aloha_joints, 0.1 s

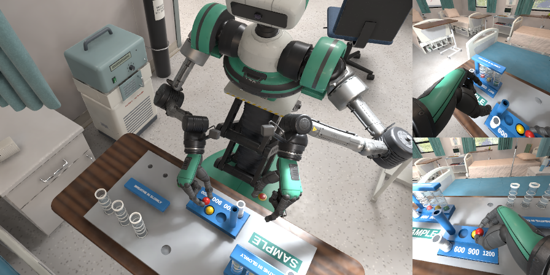R joints 50 15 -45 108 21 -74 81, 554 79 941, 13 64 -75, 98 -19 0, 8, tips 15 31 124, 15 63 125, 7 45 63, -10 42 56, -22 41 51. L joints 62 63 -39 130 40 -94 113, 533 239 1035, 48 -34 -81, -59 -81 0, 36, tips 15 -11 124, 15 -82 126, 7 -43 74, -10 -40 66, -22 -39 60. Torso joints 214. Base. Camera 905 310 1742, -53 -34 -78, -54 84 0
[1.082, 1.097, -0.681, 2.268, 0.699, -1.648, 1.980, 0.38, 0.015, -0.011, 0.124, 0.015, -0.082, 0.126, 0.007, -0.043, 0.074, -0.010, -0.040, 0.066, -0.022, -0.039, 0.060, 0.866, 0.265, -0.792, 1.882, 0.359, -1.288, 1.417, 0.08, 0.015, 0.031, 0.124, 0.015, 0.063, 0.125, 0.007, 0.045, 0.063, -0.010, 0.042, 0.056, -0.022, 0.041, 0.051, 0.214, 0.000, 0.000, 0.000]

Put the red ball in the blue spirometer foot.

[1.081, 1.097, -0.683, 2.267, 0.698, -1.646, 1.981, 0.38, 0.015, -0.012, 0.124, 0.015, -0.082, 0.126, 0.007, -0.043, 0.074, -0.010, -0.040, 0.065, -0.021, -0.039, 0.060, 0.944, 0.188, -0.889, 1.770, 0.320, -1.258, 1.495, 0.00, 0.017, 0.047, 0.119, 0.017, 0.047, 0.120, 0.007, 0.045, 0.062, -0.010, 0.043, 0.056, -0.021, 0.041, 0.051, 0.215, 0.000, 0.000, 0.000]
